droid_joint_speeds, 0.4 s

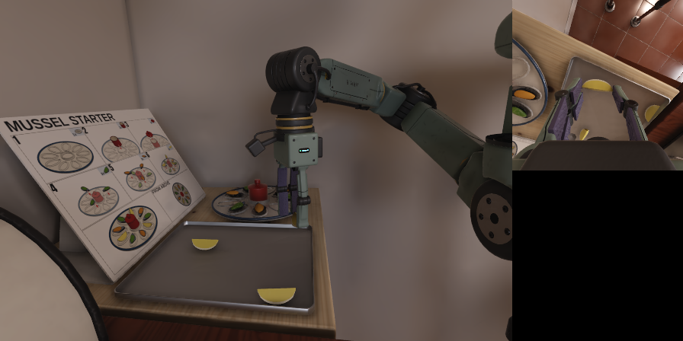R joints 83 110 -63 124 -58 99 25, 551 -79 69, 0 0 -100, -41 91 0, 51. Torso joints 582. Base. Camera 527 411 270, 18 -95 -24, -98 -18 -5

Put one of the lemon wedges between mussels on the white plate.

[0.18, -0.10, -0.14, -0.43, -0.24, 0.17, -1.44, 0.58, 0.004, 0.000, 0.000, 0.000]
